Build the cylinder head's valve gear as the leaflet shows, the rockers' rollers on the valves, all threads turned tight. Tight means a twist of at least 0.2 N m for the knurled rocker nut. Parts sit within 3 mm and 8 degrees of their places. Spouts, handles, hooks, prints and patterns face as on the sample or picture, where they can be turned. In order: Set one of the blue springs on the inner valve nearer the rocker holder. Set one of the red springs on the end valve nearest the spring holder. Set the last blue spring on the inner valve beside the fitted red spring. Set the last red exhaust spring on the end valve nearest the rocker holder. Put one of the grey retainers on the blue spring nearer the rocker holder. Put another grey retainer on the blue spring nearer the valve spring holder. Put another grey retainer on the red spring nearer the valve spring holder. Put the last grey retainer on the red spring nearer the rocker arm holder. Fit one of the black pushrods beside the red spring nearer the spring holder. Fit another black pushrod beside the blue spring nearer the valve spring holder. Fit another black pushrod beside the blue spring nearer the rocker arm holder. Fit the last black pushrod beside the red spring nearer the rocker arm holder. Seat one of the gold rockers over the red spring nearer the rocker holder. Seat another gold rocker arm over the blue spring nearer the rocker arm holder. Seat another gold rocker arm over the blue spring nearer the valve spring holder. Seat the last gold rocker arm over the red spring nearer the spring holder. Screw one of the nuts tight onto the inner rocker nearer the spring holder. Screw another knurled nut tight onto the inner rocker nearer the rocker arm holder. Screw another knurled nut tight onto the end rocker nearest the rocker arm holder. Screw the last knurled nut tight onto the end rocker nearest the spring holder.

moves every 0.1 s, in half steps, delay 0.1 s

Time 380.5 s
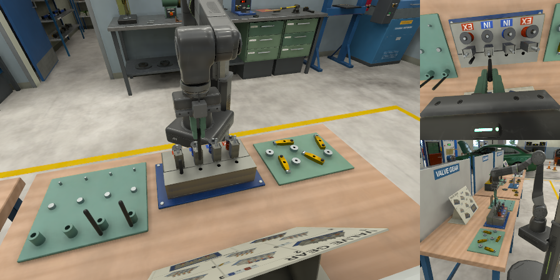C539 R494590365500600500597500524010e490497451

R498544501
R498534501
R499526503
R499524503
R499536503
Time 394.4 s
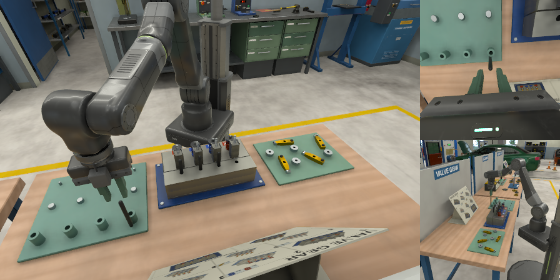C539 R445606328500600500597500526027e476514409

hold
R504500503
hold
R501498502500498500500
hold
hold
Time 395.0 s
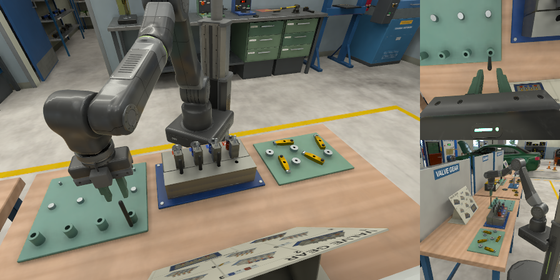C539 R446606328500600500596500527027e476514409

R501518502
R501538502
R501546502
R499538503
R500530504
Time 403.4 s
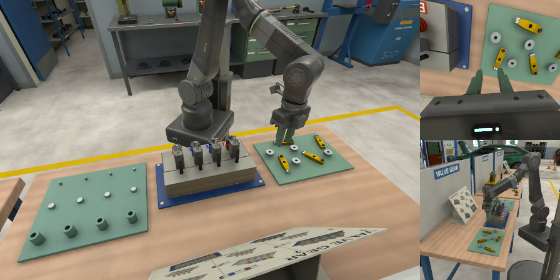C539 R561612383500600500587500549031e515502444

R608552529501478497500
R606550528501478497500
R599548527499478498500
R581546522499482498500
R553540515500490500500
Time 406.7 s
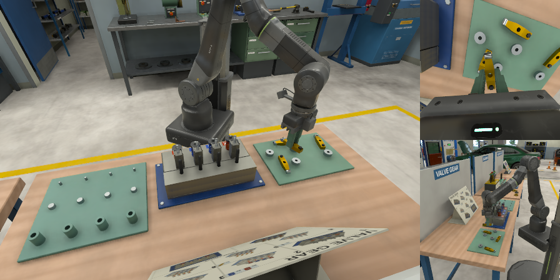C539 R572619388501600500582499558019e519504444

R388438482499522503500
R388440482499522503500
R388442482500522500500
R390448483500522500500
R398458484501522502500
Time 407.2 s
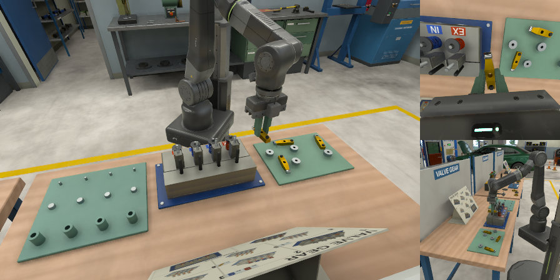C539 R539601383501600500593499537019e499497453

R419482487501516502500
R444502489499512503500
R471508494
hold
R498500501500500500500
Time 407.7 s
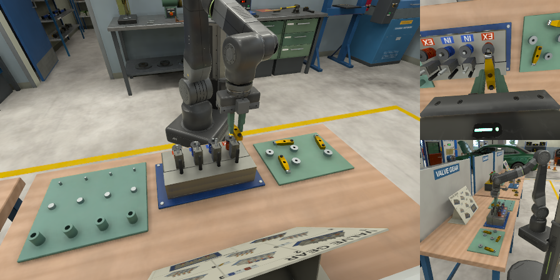C539 R521597380500600500597500524019e493496457

hold
hold
R500502500
R500506500
R500508500
R498510501
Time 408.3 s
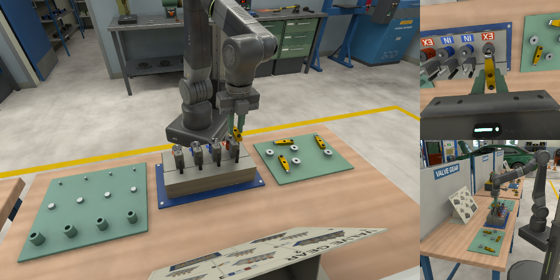C539 R521598380500600500597500524019e493496457

R498510501
R498510501
R498510501
R498510501
R498510501
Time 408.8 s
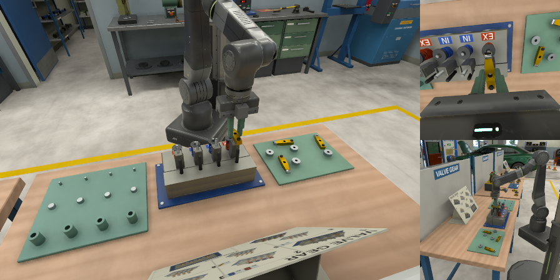C539 R521601380500600500597500524019e494497456

R498510501
R498510501
R500510500
R500510500
R499510503
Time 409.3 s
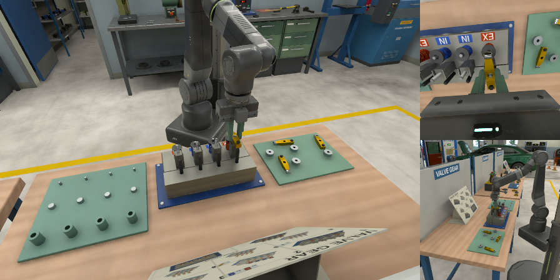C539 R521604380500600500597500524019e495497454

R499510503
R498508501
hold
hold
R498500501500500500509
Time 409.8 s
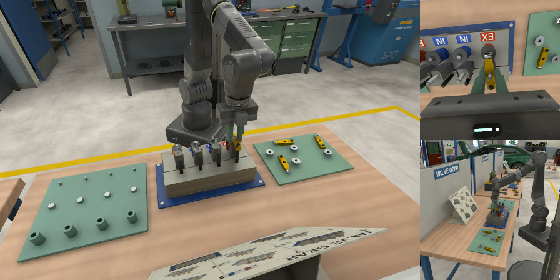C539 R521606380500600500597500524019e496497453

hold
hold
hold
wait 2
R501494502
R504472503
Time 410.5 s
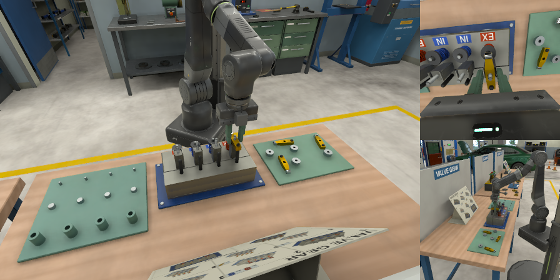C539 R521607380500600500597500524028e496497453

R512452507500502500503
R536454516
R560472525500504500500
R586502533500508500500
R601524541500510500500
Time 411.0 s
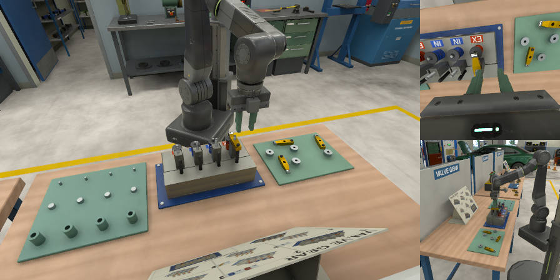C539 R531598384500600500598500522031e495496457

R609538544499508498500
R609542544501508497500
R606544543501510497500
R606544543502510499500
R606544543499508498500
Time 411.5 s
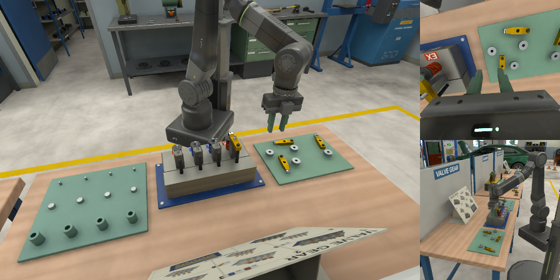C539 R560608395500600500599500513031e507499453

R608544542499508498500
R606544543501510497500
R608544542501510497500
R608544542499510498500
R605542541500508500500
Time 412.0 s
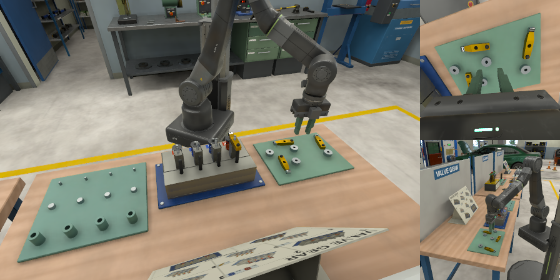C539 R586619405500600500600500506031e527505450

R600542539502508499500
R589540534501508497500
R563536526501506497500
R538530515
R516518506
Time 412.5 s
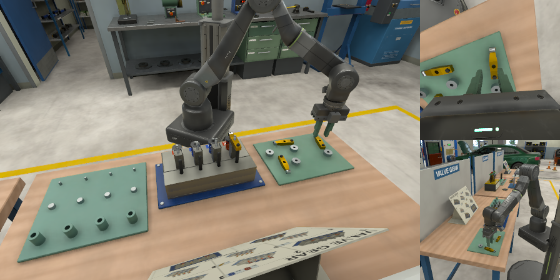C539 R611630415499600500600501498031e546515451

hold
hold
hold
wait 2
R496498497
hold
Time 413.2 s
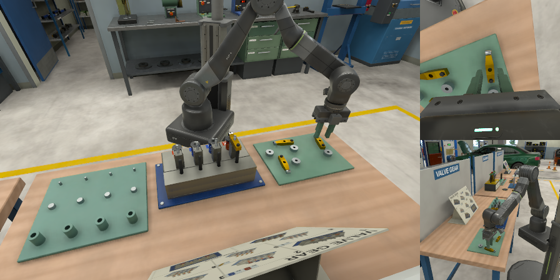C539 R613632416500600500600500498031e548517451

hold
R497502499
R497514499
R497528499
R497530499
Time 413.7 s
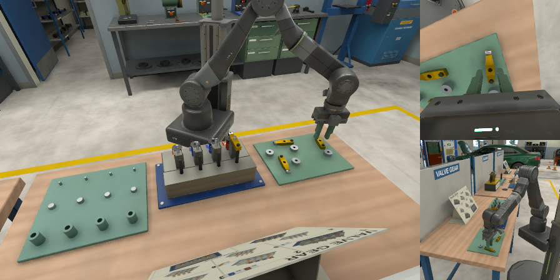C539 R613634415500600500600500498031e549517451

R497524499
R497512499
hold
hold
R498498501500498500485
hold
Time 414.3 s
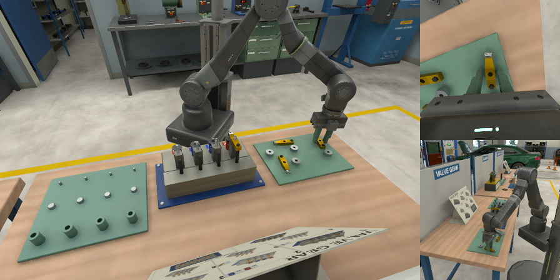C539 R613639415500600500600500498031e552519450

hold
hold
hold
hold
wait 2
R487476495
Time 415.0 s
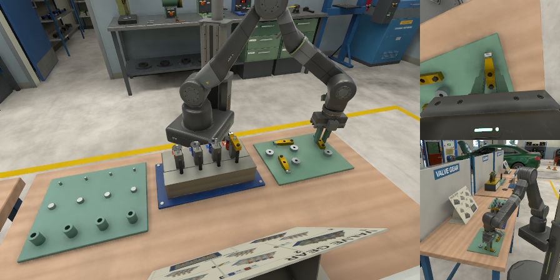C539 R613639415500600500600500499019e552519450

R468450488
R435438475499496498500
R404442465500492500500
R387446458500492500500
R385448457500492500500
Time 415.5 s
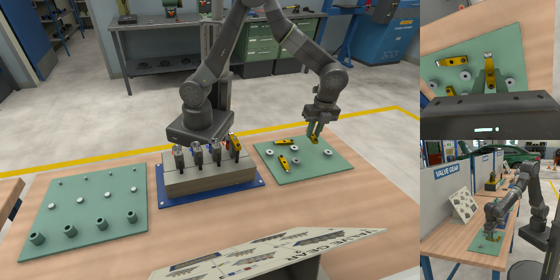C539 R598626410500600500600500503019e539511450

R382448456500492500500
R382448456501492502500
R383448458499492503500
R385448457498492501500
R382448456500492500500
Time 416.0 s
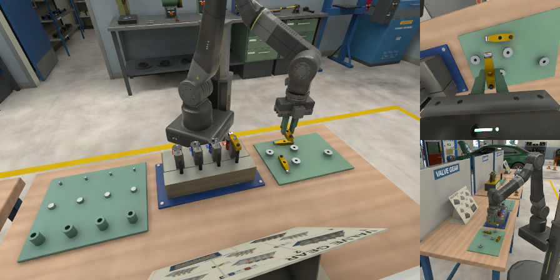C539 R567613398501600500599499510019e515501451

R382448456501492502500
R383448458499492503500
R383448458499492503500
R380454457498492501500
R379462455500492500500
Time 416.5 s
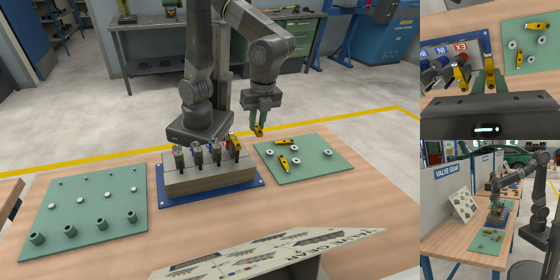C539 R536599387501600500598499517019e497497457

R381478454501492502500
R389492457499492503500
R411506466499494503500
R439512478499496503500
R470510488
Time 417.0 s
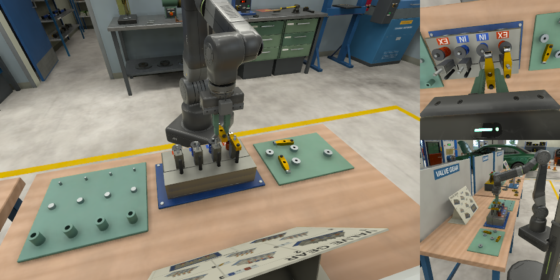C539 R509596377501600500597499524019e491496458

hold
R498500501500500500500
hold
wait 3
R501498502
hold
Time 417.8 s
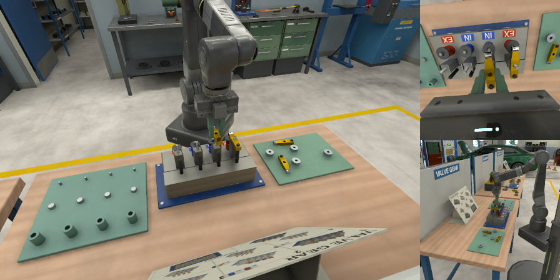C539 R506597376500600500597500524019e491496457

hold
hold
R499502503
R499504503
R500506500
R500508500
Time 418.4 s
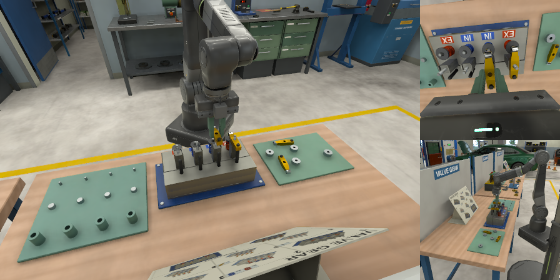C539 R507598376500600500597500524019e491496457

R498510501
R498510501
R498510501
R499512503
R499512503
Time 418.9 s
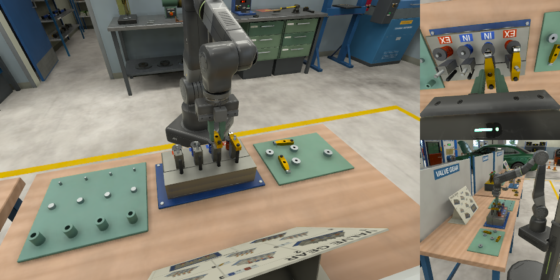C539 R507601376500600500597500524019e492496455

R500510500
R500510500
R498510501
R498510501
R498510501
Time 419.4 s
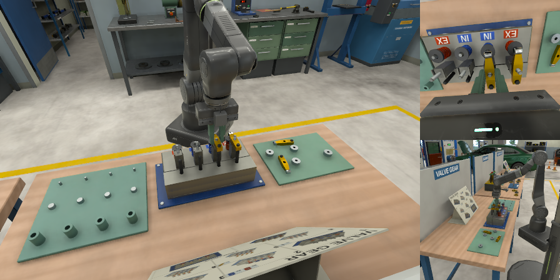C539 R507604376500600500597500524019e492497453

R499510503
R499510503
hold
R498498501
hold
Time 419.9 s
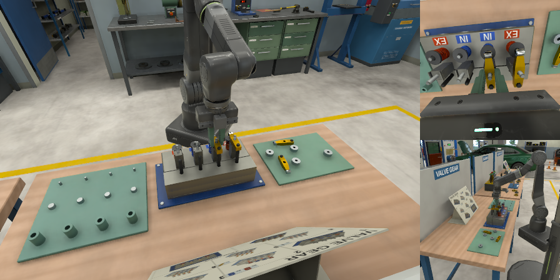C539 R507606376500600500597500524019e493497452

hold
hold
hold
hold
R500500500500500500509
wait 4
R502482504500498500500
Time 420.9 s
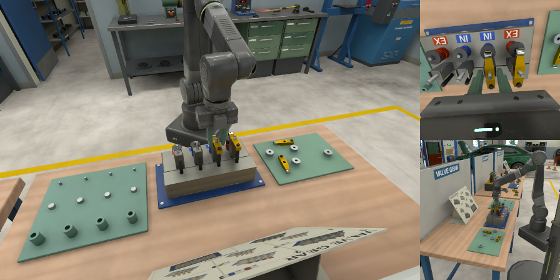C539 R507606376500600500597500524028e493497452

R507456506500496500503
R522446514500488500500
R541456525500476500500
R567474539500460500500
R591488552500448500500
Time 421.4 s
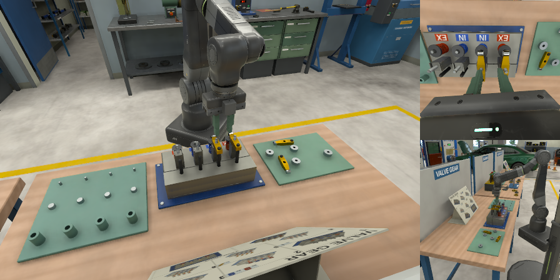C539 R513596380500600500593500537031e491496458

R602508558500442500500
R601530559502442499500
R597548556501444497500
R594560553501446497500
R591566552502446499500
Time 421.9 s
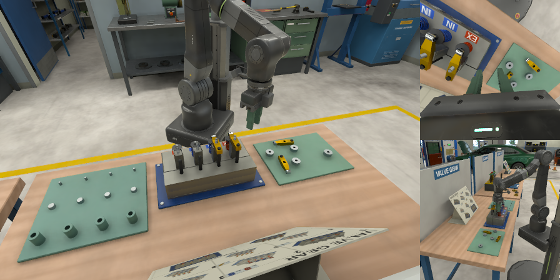C539 R540603394500600500562500578031e494496460

R591568552502446499500
R591568552499446498500
R591566552499448498500
R587564550501450497500
R581562546501452497500
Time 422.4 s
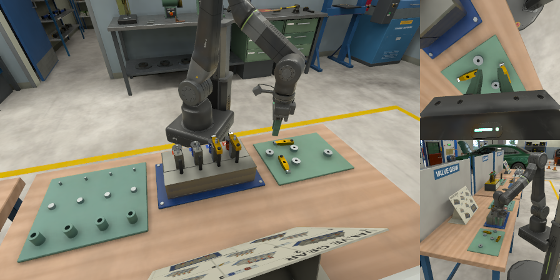C539 R564620408499600500518500598031e511499455

R564556536501462497500
R541548525502476499500
R521530512502488499500
R507512506499494498500
R500502500
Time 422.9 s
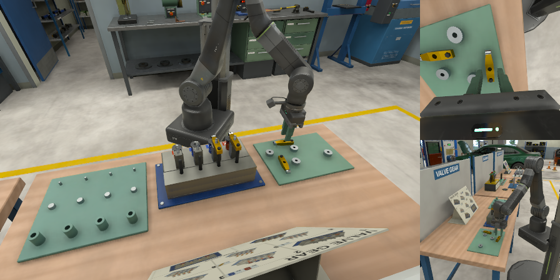C539 R577632415500600500493499600031e527505452

hold
hold
hold
hold
R495498498
hold
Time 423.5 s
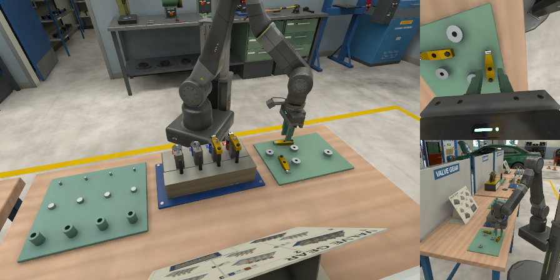C539 R577632415500600500492500600031e527505452

hold
hold
R498516501
R498532501
R498532501
R498522501
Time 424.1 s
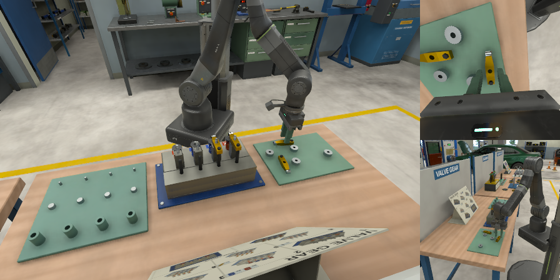C539 R577636415500600500493500600031e529506451

R498510501
R497504499
hold
R497500499500500500485
hold
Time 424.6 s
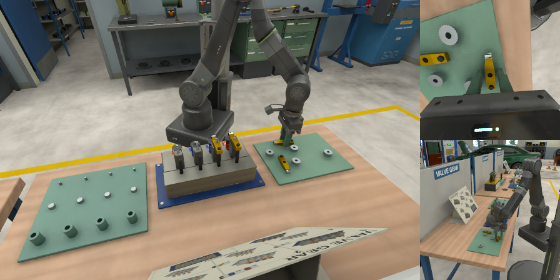C539 R577639415500600500493500600031e532507451

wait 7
R498498501
hold
hold
hold
R489472494500506500500
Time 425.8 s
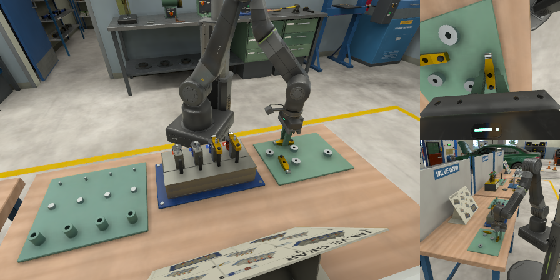C539 R577639415500600500492500600019e532507451

R474446486500512500500
R443430472500526500500
R417428459500538500500
R404428450500544500500
R399430450500546500500
